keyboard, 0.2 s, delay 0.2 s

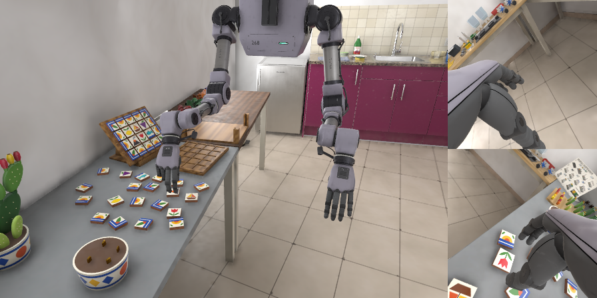R -184 560 947, 0 100 0, -5 0 -100, 62, tips 15 10 125, 24 88 126, 5 88 125, -11 40 65, -27 38 59. L 343 592 843, 0 100 0, 39 0 92, 96, tips 15 12 123, 26 -105 124, 5 -106 125, -16 -106 122, -40 -102 103. Base. Camera 676, -1 41 91, 100 2 0

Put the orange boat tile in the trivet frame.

R> d20 f25 w32 q1 z3
